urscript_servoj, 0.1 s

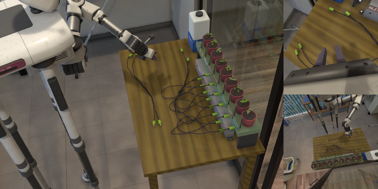R joints -70 105 107 137 -50 -71 -102, 679 83 108, 53 22 -82, 40 -92 0, 28. Torso joints 669. Base. Camera 37 -1233 1335, 27 64 -72, 88 -47 -10
servoj([-1.2294, 1.8267, 1.8756, 2.3940, -0.8737, -1.2307, -1.7829])
rq_move(191)
set_torso([0.669])
set_base([0.000, 0.000, 0.0000])

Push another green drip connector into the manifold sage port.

servoj([-1.3454, 1.8342, 1.9006, 2.3675, -0.8604, -1.1805, -1.7569])
